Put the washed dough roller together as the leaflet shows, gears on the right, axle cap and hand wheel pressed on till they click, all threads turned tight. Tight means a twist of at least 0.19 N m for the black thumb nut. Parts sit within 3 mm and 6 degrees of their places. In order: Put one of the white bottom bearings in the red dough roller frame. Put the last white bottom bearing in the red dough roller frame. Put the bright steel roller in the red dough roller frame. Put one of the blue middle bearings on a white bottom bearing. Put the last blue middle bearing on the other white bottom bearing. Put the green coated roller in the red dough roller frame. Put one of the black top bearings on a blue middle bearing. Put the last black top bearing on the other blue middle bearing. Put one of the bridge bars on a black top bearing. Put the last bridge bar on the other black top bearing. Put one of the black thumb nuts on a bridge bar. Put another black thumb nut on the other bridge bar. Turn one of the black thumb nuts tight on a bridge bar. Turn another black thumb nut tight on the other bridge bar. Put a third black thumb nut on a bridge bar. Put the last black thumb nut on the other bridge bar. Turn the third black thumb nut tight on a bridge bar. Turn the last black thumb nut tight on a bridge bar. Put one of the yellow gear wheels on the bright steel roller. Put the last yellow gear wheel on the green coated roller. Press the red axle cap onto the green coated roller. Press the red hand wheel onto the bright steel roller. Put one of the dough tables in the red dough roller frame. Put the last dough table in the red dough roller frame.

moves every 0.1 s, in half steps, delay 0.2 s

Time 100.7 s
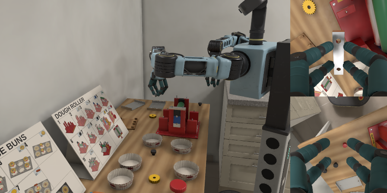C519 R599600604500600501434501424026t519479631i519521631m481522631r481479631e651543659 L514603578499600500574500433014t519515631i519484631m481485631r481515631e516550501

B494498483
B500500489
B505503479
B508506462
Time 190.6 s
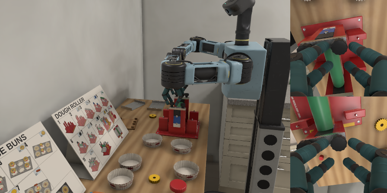C519 R539608590500600500403500524030t518477631i519523631m481516629r481483629e577549656 L528608549500600499403500525030t518524631i519477631m481482630r481518630e521554473

R480498492500350500500m500504501r500496501e485502487 L478500491501348501500m500497501r500503501e502494491
R481498488500350500500m500503501e482506487 L480500487500348500500e506496487
R485500484500348500500r500498501e479506481 L485500484499350501500
R488500481500348500500m500501501e479504481 L488498481499350501500m500499500
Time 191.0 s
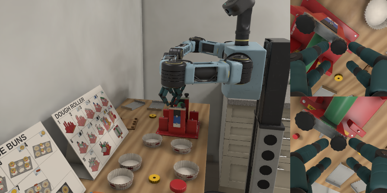C519 R535608590500600500416500446031t518477631i519524631m481522630r481478630e576549655 L524608548500600500416500446029t518523631i519477631m481478631r481522631e521553472

R492500479500348500500 L492498479499350501500
R495498476500350500500 L495498476501350501500
R500498476500350500500 L500498476501350501500
R506498476500350500500e484504482 L505500477500348500500
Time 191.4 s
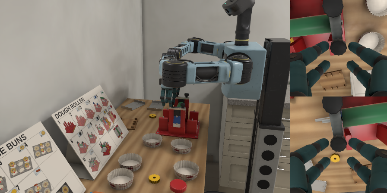C519 R533608587500600500482500402030t518477631i519524631m481523631r481477631e573550652 L522608545500600499481499402029t518523631i519477631m481477631r481522631e522553469

R510500477501350501500e487502488 L510500477500348500500e509498481
R513500480500350500500e491498492 L513500480500348500500e508494483
R519500482500348500500 L519498482499350501500
R521500486500348500500 L521498486500350500500
